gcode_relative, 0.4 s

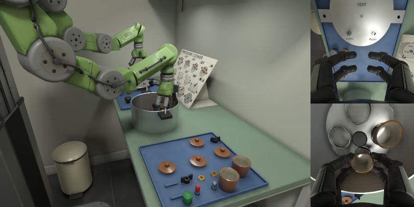R 511 43 75, 0 0 -100, 73 68 0, 37, tips 18 -26 146, 18 27 146, -18 27 146, -18 -26 146. L 503 531 146, 0 0 -100, 100 -1 0, 24, tips 18 20 131, 18 -20 131, -18 -20 131, -18 20 131. Base. Camera 225 -689 465, 28 87 -41, 95 -31 -1

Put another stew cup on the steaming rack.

T1 G91 G1 X-0.2 Y-0.1 Z-10.3 A0.0 B0.0 C0.0 S0.0
T2 G91 G1 X0.0 Y0.0 Z0.0 A0.0 B0.0 C0.0 S24.2
